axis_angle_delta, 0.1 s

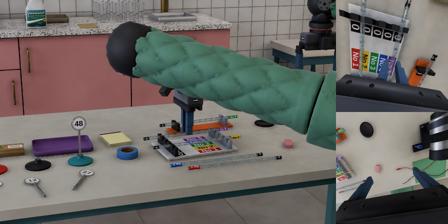R 802 24 211, 0 0 -100, 0 -100 0, 110. L 854 416 42, -1 0 -100, 99 15 0, 18. Camera -703 850 574, 93 -22 -28, -23 -97 0

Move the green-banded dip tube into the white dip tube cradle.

right position: 0.0 0.0 0.0; rotation: 0.68 -0.73 -0.02 0.1
left position: 0.8 -0.5 2.3
